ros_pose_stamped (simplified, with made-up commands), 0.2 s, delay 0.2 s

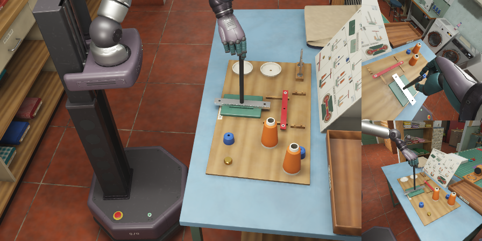R 528 -96 273, 14 5 -99, 28 -96 -1, 14, tips 15 26 124, 15 67 126, 6 43 74, -10 40 66, -21 39 60. Base. Camera 465 -1248 1186, -10 68 -73, 99 3 -11
pose: {position: {x: 0.5284, y: -0.0959, z: 0.2726}, orientation: {x: -0.988, y: -0.139, z: -0.072, w: 0.016}}
gripper: {position: 0.0143}
thumb: {thumb_x: 0.0154, thumb_y: 0.0260, thumb_z: 0.1243}
index: {index_x: 0.0148, index_y: 0.0673, index_z: 0.1257}
middle: {middle_x: 0.0064, middle_y: 0.0433, middle_z: 0.0740}
ring: {ring_x: -0.0096, ring_y: 0.0399, ring_z: 0.0659}
little: {little_x: -0.0211, little_y: 0.0386, little_z: 0.0595}
base: {forward: 0.0000, left: 0.0000, turn_left: 0.000}

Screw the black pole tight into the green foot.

pose: {position: {x: 0.5280, y: -0.0974, z: 0.2644}, orientation: {x: -0.920, y: -0.358, z: -0.146, w: 0.061}}
gripper: {position: 0.0140}
thumb: {thumb_x: 0.0154, thumb_y: 0.0261, thumb_z: 0.1243}
index: {index_x: 0.0147, index_y: 0.0669, index_z: 0.1256}
middle: {middle_x: 0.0063, middle_y: 0.0435, middle_z: 0.0743}
ring: {ring_x: -0.0097, ring_y: 0.0399, ring_z: 0.0659}
little: {little_x: -0.0209, little_y: 0.0386, little_z: 0.0597}
